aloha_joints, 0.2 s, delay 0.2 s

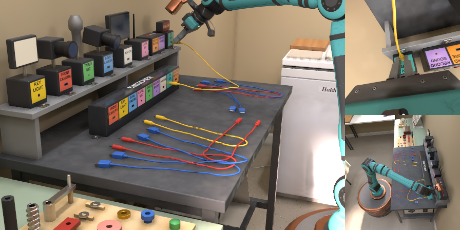R joints 33 10 89 30 45 -45, 806 -382 162, 70 -2 -72, 4 100 0, 10. Camera 211 1380 463, 31 -89 -32, -94 -33 1
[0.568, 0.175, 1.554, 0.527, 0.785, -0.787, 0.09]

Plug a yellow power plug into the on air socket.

[0.562, 0.188, 1.540, 0.521, 0.782, -0.779, 0.00]
